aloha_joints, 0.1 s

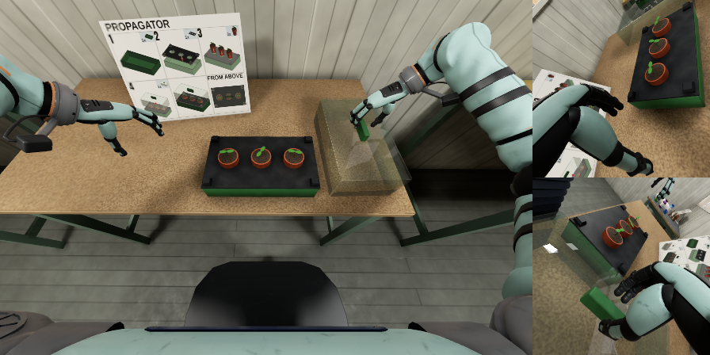R joints 62 63 -33 79 142 -107 -31, 542 -279 135, 0 0 -100, -2 100 0, 35, tips 13 15 104, 18 64 105, 3 63 105. L joints 28 82 1 125 119 -86 25, 429 279 192, 0 0 -100, -70 71 0, 72, tips 13 3 104, 18 -82 105, 4 -82 105. Torso joints 195. Base. Head 0 50. Camera 164 0 497, 49 0 -87, 0 -100 0
[0.496, 1.425, 0.025, 2.188, 2.078, -1.492, 0.433, 0.90, 0.013, 0.003, 0.104, 0.018, -0.082, 0.105, 0.004, -0.082, 0.105, 1.077, 1.097, -0.568, 1.384, 2.486, -1.871, -0.540, 0.44, 0.013, 0.015, 0.104, 0.018, 0.064, 0.105, 0.003, 0.063, 0.105, 0.195, 0.000, 0.000, 0.000, 0.000, 0.868]

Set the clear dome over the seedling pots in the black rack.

[0.496, 1.425, 0.026, 2.188, 2.078, -1.492, 0.433, 0.90, 0.013, 0.003, 0.104, 0.018, -0.082, 0.105, 0.003, -0.082, 0.105, 1.058, 1.084, -0.565, 1.379, 2.465, -1.857, -0.559, 0.44, 0.013, 0.015, 0.104, 0.018, 0.064, 0.105, 0.003, 0.063, 0.105, 0.195, 0.000, 0.000, 0.000, 0.000, 0.869]
